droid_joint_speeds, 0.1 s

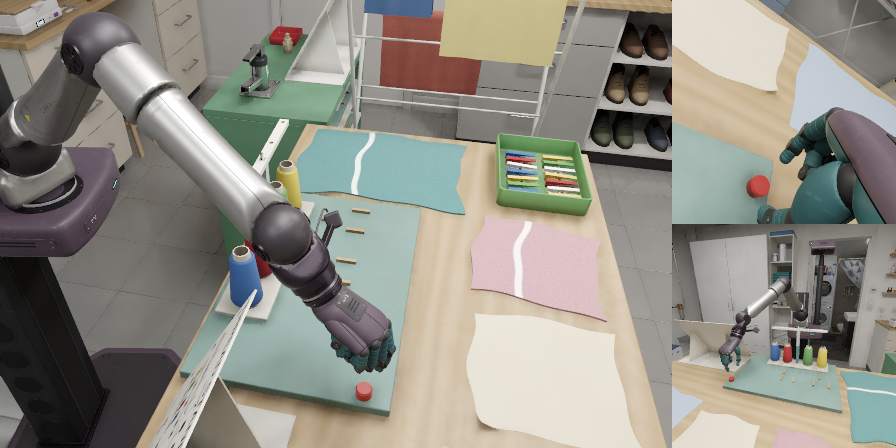R joints 29 51 -7 68 23 26 -25, 658 -341 976, -1 0 -100, 92 -40 -1, 28, tips 15 16 125, 15 75 125, 6 44 74, -10 40 66, -22 39 59. Torso joints 714. Base. Camera 621 -857 1637, 0 78 -62, 100 1 1

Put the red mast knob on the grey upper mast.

[0.00, 0.12, -0.01, -0.06, 0.00, -0.03, 0.03, 0.74, 0.000, 0.000, 0.000, 0.000, 0.000, 0.000, 0.000, 0.000, 0.000, 0.000, 0.000, 0.000, 0.000, 0.000, 0.000, 0.000, 0.000, 0.000, 0.00]
